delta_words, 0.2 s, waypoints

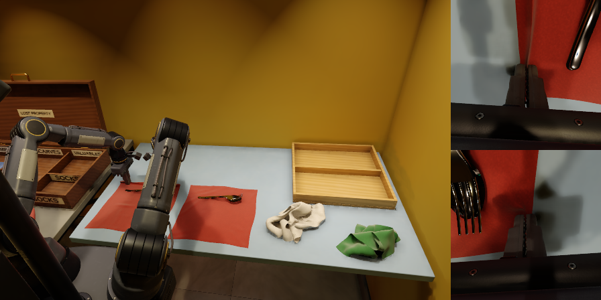R -302 841 990, 0 100 0, 17 0 98, 2. L -510 841 1030, 0 100 0, -17 0 -98, 2. Base. Camera 1634, -4 56 83, 100 7 0

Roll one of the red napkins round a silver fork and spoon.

R down 2 tipaway 0 close 2 L left 1 down 3 tipaway 0 close 2 B500500500
